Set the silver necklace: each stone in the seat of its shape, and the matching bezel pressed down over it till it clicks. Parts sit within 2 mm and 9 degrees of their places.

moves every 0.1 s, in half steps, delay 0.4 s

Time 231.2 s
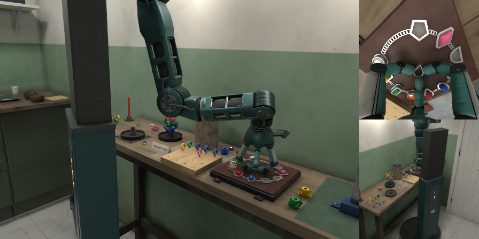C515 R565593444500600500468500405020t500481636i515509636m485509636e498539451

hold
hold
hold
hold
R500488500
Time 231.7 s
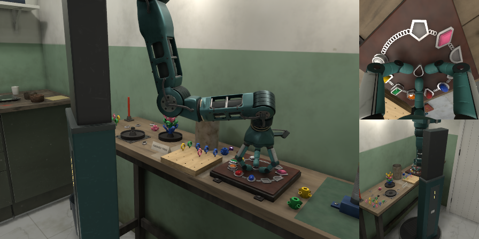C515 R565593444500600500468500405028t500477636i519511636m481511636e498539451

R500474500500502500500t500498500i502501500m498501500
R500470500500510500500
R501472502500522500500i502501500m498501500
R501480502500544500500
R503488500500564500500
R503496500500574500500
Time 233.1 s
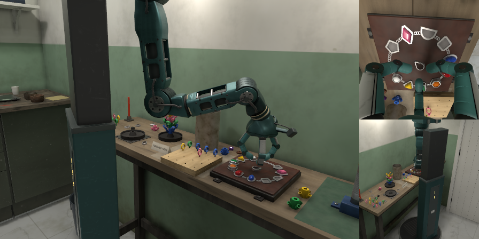C515 R567586444500600500404500472033t500475636i522512636m479512637e488541456

hold
hold
hold
hold
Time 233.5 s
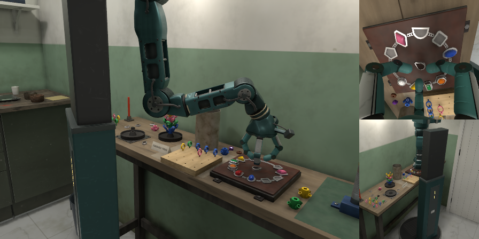C515 R567586444500600500401500488033t500475636i522512636m479512637e486541457

R500514500500502500500
R500526500500504500500
R500530500500504500500
R500528500
R500520500
R501512502
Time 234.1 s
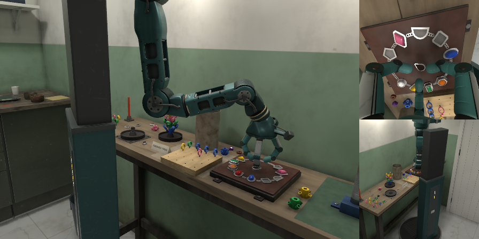C515 R567588444500600500401500489033t500475636i522512636m479512637e486541457

hold
R500500500
hold
Rt500505501i496497500m504497500
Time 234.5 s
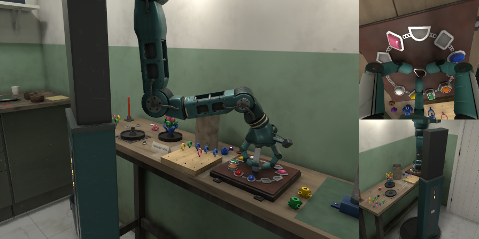C515 R567593444500600500400500490033t500475636i522512636m479512637e485541457

hold
Rt500505500i496497500m504497500
Rt500504500i496497500m504497500
Ri496497500m504497500
Rt500500499i498499498m502499498
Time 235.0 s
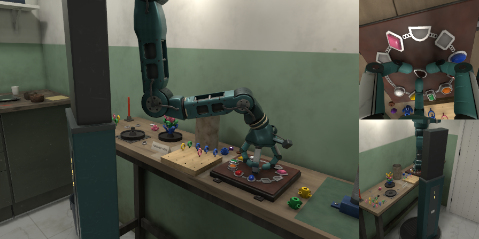C515 R567593444500600500400500490031t500476636i521512637m479512637e485541457

Rt500501497i495497496m505497496
hold
hold
Rt500501500
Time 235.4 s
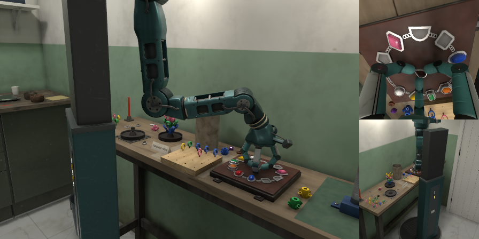C515 R567593444500600500400500490023t500481637i517510637m483510638e485541457

hold
hold
R500488500
R499476498
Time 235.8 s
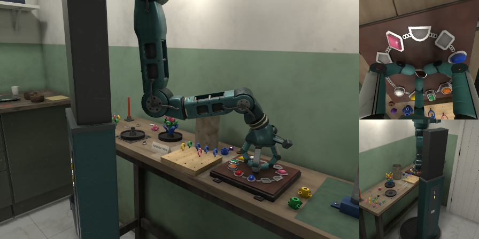C515 R567593444500600500400500490023t500481635i517510637m483510637e485541457

R495466497500492500500
R484464490500480500500
R458478476500464500500
R435494464500450500500
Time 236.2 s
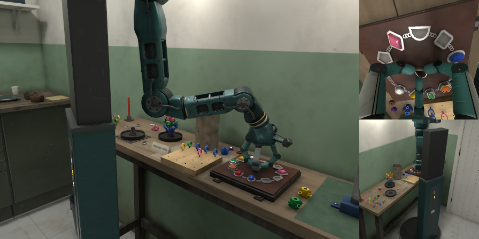C515 R567592444500600500400500490023t500481636i517510637m483510637e485541457

R432506464500450500500
R444510469500458500500
R467508481501474502500t500500501
R488504492500488503500
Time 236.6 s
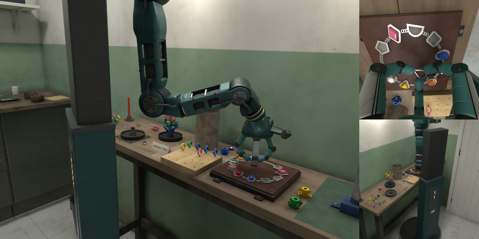C515 R560586441500600500405500470023t500481636i517510637m483510637e483541457

R497502497498496501500
Rt500500499
hold
Rm505497496
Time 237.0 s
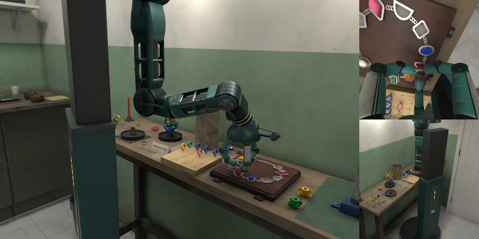C515 R550587435501600501415501447023t500481636i517510637m483510637e479541459

Rt500501499m505497497
hold
hold
R500508500
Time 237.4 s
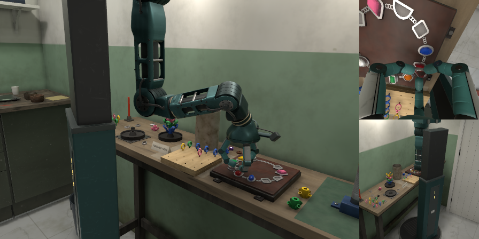C515 R550587435500600500416500446023t500481636i517510637m483510637e479541459

R500514500500498500500
R500516500
R502514499
R500512500
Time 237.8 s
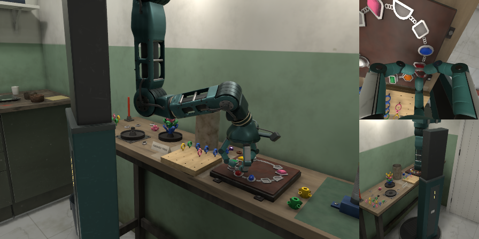C515 R550588435500600500416500446023t500481635i517510637m483510637e479541459

R501508502i497498498m504498498
Ri499499499m501499499
R500502500t500499500i501500500m499500500
Rt500498500i501501500m499501500
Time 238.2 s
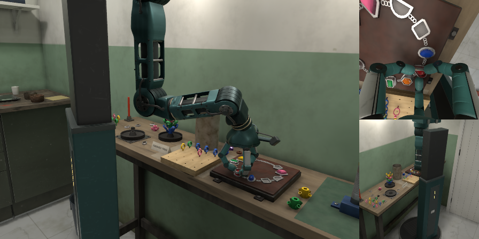C515 R550591435500600500416500445023t500481635i517510637m483510637e479541459

Rt500497500i502501500m498501500
Rt500497500i503502500m497502500
hold
Rt500499501
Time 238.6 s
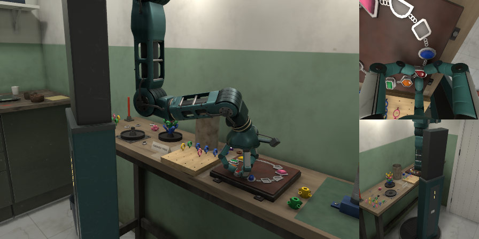C515 R550592435500600500416500445023t500481635i518510637m482510637e479541459

Rt500499501
hold
hold
R500490500
R500480500t500503500i497498500m503498500
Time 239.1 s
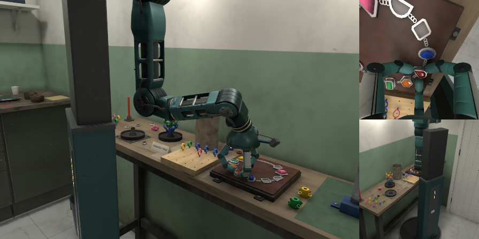C515 R550592435500600500416500445031t500477636i521512637m479512637e479541459

Rt500505500i495497500m505497500
R499496498
Rt500504501i495497500m505497500
Rt500501500i499500499m501499499
Ri498499498m502499498
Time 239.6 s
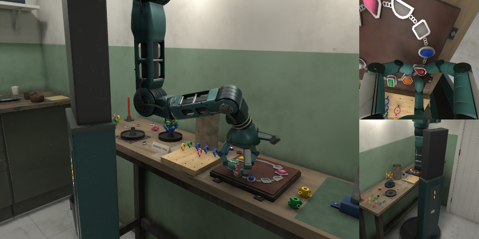C515 R550589435500600500416500445028t500478636i520511637m480511637e479541459

Rt500501500i499499500m501499500
Rt500501499i498499499m502499499
Ri499499500
Rt500501500i500500501m500500501
Rt500501500i499500500m501500500
hold
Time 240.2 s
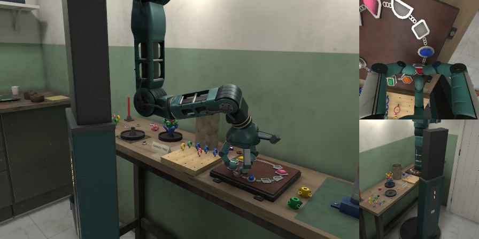C515 R550589435500600500416500445017t500483636i514508636m486508636e479541459

Rt500500501i500500501m500500501
Ri501500501m499500501
hold
R500506500
R500512500
R500516500
R500522500
R500526500
R498530501
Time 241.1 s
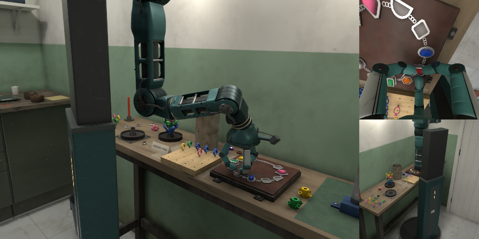C515 R550590435500600500416500445016t500484637i514508637m486508637e479541459

R498530501t500500501i499500501m500500501
hold
hold
R498526501
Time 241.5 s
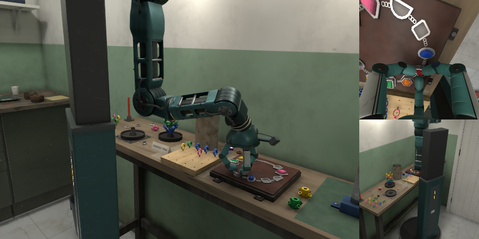C515 R550591435501600500416501445015t500484635i514508635m486508634e479541459

R498522501i500500502
R498508501t500498502i501501502m499500502
R498490501t500496503i504502503m497502503
R497474503501492502500t500494502i505503502m495503502
R491462508500482500500t500496501m497502501
R469456532498464504500t500497501i503502501m497502501
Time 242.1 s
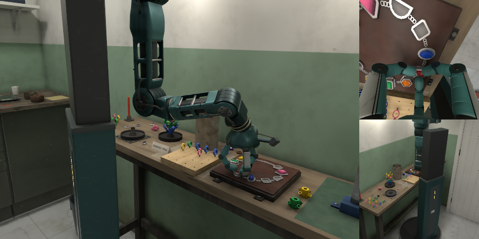C515 R550592435501600500416501445015t500485634i513508634m486508633e479541459

R447458558498450507500t500498500
R430470581497444508500
R420480598496442511500
R414484606496444514500
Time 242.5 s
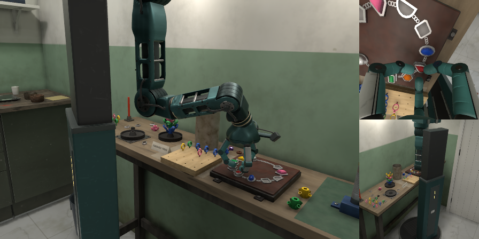C515 R549587436500600500420500440024t500479636i517510636m482510636e479541459

R414484606500448516500
R417480606503448516500
R421476608505450515500
R424470608510450512500
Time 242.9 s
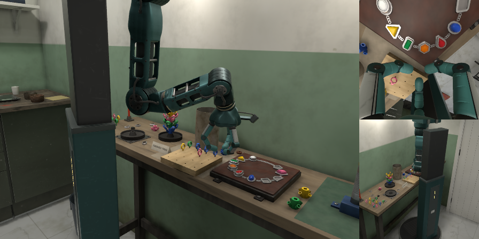C515 R535580452495600496450494413028t500477636i519511637m481511637e470540462

R425462606515450511500
R423456603518448508500
R422454602519444507500
R416452599521440503500
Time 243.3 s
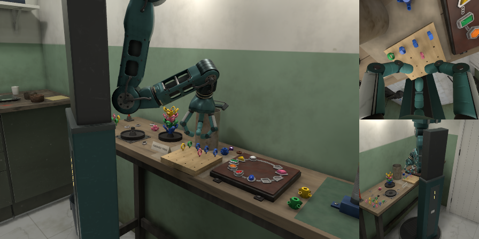C515 R517575475487599492488490401028t500477636i519511637m481511637e461539456

R411454595521434500500
R405460592520428499500
R402472592519424494500
R402494595516422491500
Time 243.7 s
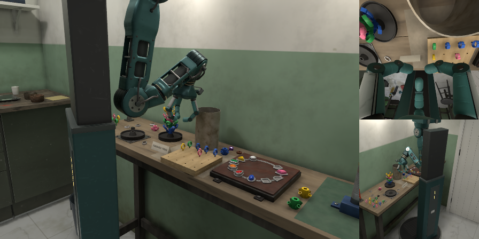C515 R500566497485599496529501404028t500477636i519511637m481511637e467539448

R403516596512420490500
R409540597509420489500
R419558596506422489500
R429574593502424490500
